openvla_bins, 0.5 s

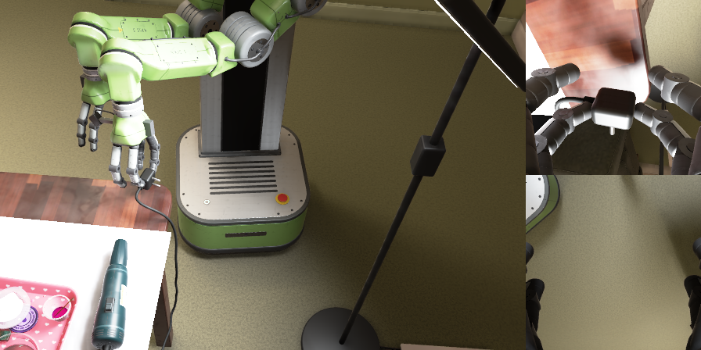R -382 -115 1345, -2 77 64, -48 56 -68, 126, tips 18 -74 147, 18 74 147, -18 74 147, -18 -74 147. L -267 -1 1169, 1 84 54, 30 -52 80, 56, tips 18 36 147, 18 -36 147, -18 -25 146, -18 25 146. Camera 1712, 7 -64 -77

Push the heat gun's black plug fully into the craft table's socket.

128 128 128 128 128 128 255 128 128 128 128 128 128 128 128 128 128 128 128 128 128 128 128 128 128 113 128 128 128 128 128 128 128 128 128 128 128 128
